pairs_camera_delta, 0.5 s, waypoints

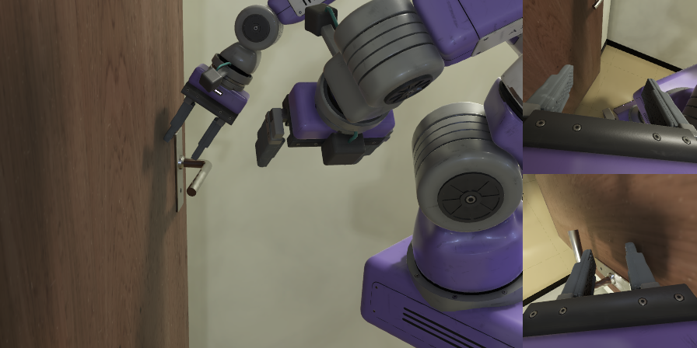R -125 -51 1141, -55 78 29, -83 -55 -9, 42. L 53 -26 769, -22 32 92, 97 -3 24, 94. Camera 1477, 2 -92 -38

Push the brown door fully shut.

R: position x=-53 y=-4 z=+7 rotation rx=+0.0 ry=-4.4 rz=-1.3 grip=+1 | L: position x=+0 y=+0 z=+0
